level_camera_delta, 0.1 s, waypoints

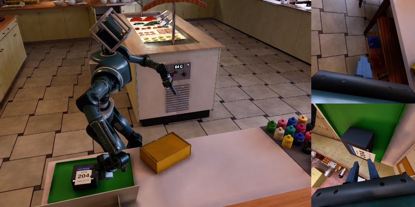R -318 900 905, -72 63 29, 18 58 -79, 26. L 128 891 1693, 48 84 -23, -14 -18 -97, 0. Base. Camera 1790, -1 50 87, 100 2 0

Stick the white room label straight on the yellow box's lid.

R476511466497506510500 L500500500501499499500 B500500500
